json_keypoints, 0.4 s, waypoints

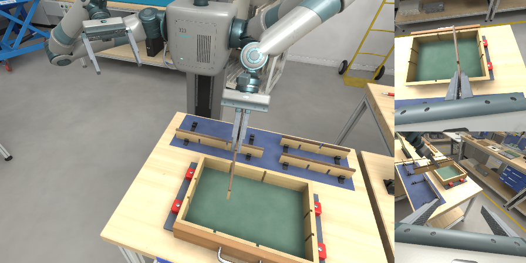R 490 -153 1150, 54 58 -61, 74 -67 2, 128. L 615 288 1021, 53 4 -85, 6 -100 0, 5. Base. Camera 1070 304 1495, -70 -21 -68, -30 95 2
{"right": {"points": [425.4, -222.4, 1222.9, 435.2, -103.3, 1148.2, 545.4, -202.0, 1151.8]}, "left": {"points": [551.6, 283.3, 1122.6, 616.0, 274.9, 1020.9, 614.4, 300.2, 1021.0]}, "base": [0.0, 0.0, 0.000]}

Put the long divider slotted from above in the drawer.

{"right": {"points": [425.3, -222.7, 1222.9, 435.1, -103.4, 1148.4, 545.3, -202.1, 1151.9]}, "left": {"points": [620.6, 277.6, 1122.0, 679.3, 305.9, 1020.7, 667.8, 322.7, 1020.8]}, "base": [-0.1, 0.1, 0.000]}
